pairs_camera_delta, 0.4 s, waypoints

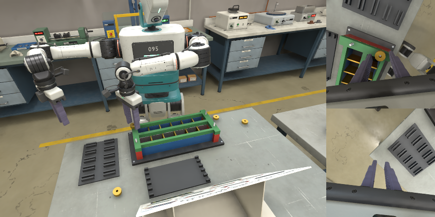R -431 52 780, 4 81 58, 78 34 -53, 23. L -137 69 824, 4 81 59, -69 -40 60, 50. Base. Camera 1464, -4 -81 -59

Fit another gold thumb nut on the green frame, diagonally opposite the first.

L: position x=-1 y=-15 z=-11 rotation rx=+0.0 ry=+0.0 rz=-0.1 | base forward=+0 left=+0 turn_left=+0.0
